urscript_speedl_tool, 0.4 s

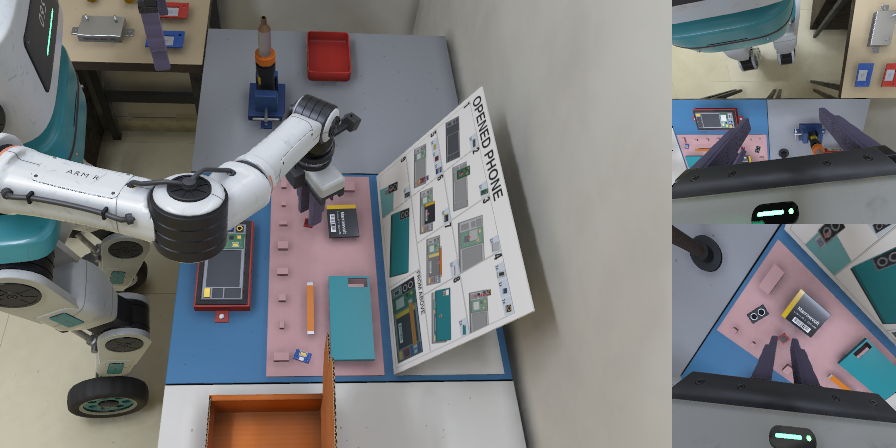R 14 936 625, 0 100 0, 55 0 -83, 25. L -251 696 816, 0 100 0, -17 0 98, 128. Base. Camera 981, 6 84 54, 100 -7 0

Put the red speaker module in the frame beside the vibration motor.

speedl(in_tool([0.000, 0.000, 0.010, 0.00, -0.01, -1.27]), a=5) # right
rq_move(205) # right
speedl(in_tool([0.000, 0.000, 0.000, 0.00, 0.00, 0.00]), a=5) # left
rq_move(0) # left
set_base([0.000, 0.000, 0.000])
